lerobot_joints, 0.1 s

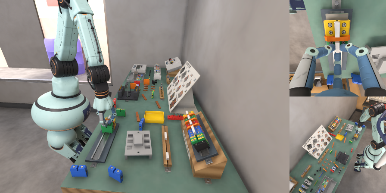R joints 47 18 131 16 26 -22, 233 -262 898, 2 1 -100, 77 -64 1, 11, tips 0 -14 146, 12 7 146, -11 6 146. Torso joints 272. Base. Camera 369 -856 1328, 8 90 -44, 100 -8 1
{"j1.pos": 46.9, "j2.pos": 17.9, "j3.pos": 131.1, "j4.pos": 16.3, "j5.pos": 25.9, "j6.pos": -21.6, "grip.pos": 8, "thumb_x.pos": 0.0, "thumb_y.pos": -14.1, "thumb_z.pos": 146.2, "index_x.pos": 11.6, "index_y.pos": 6.6, "index_z.pos": 146.0, "middle_x.pos": -11.1, "middle_y.pos": 6.3, "middle_z.pos": 145.9, "t1.pos": 271.9, "forward.pos": 0.0, "left.pos": 0.0, "turn_left.pos": 0.0}

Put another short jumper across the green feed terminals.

{"j1.pos": 46.8, "j2.pos": 18.0, "j3.pos": 131.2, "j4.pos": 16.4, "j5.pos": 25.6, "j6.pos": -21.6, "grip.pos": 12, "thumb_x.pos": 0.0, "thumb_y.pos": -17.2, "thumb_z.pos": 146.1, "index_x.pos": 14.9, "index_y.pos": 7.8, "index_z.pos": 146.1, "middle_x.pos": -14.3, "middle_y.pos": 7.7, "middle_z.pos": 146.1, "t1.pos": 271.8, "forward.pos": 0.0, "left.pos": 0.0, "turn_left.pos": 0.0}
